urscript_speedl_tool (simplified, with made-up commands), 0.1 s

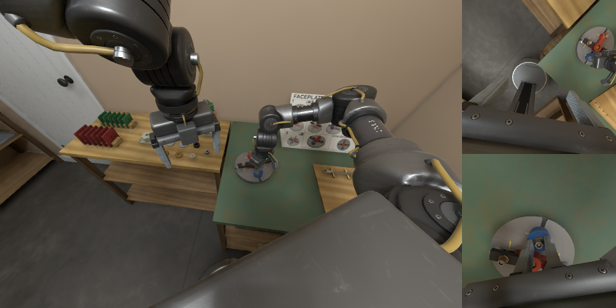R 134 610 428, 0 100 0, -73 0 -68, 21. L -93 285 246, 0 100 0, 92 0 40, 110. Base. Camera 674, 0 76 65, 100 0 0

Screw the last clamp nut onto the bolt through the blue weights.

right: speedl(in_tool([-0.008, 0.001, -0.009, 0.00, 0.00, -2.10]), a=5)
right: rq_move(207)
left: speedl(in_tool([0.000, 0.000, 0.000, 0.00, 0.00, 0.00]), a=5)
left: rq_move(0)
set_base([0.000, 0.000, 0.00])
